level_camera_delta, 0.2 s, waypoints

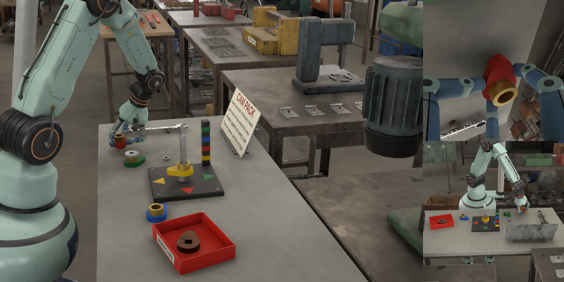R -293 606 1482, -41 90 13, -86 -43 27, 44, tips 0 -20 133, 34 17 151, -30 15 150. Base. Camera 640, 0 38 92, 100 0 0

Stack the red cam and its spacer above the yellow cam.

R500484499500500500485t500503499i485495497m514495497
